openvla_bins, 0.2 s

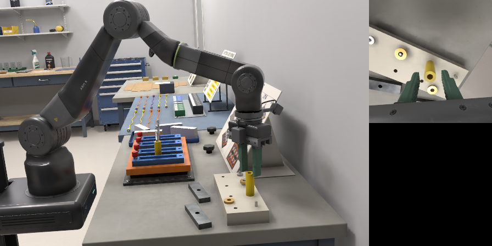R 166 117 1000, 6 97 22, 54 16 -83, 38. Base. Camera 454, -6 -97 -23

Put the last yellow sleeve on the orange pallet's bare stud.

129 138 130 128 128 128 88 128 128 128
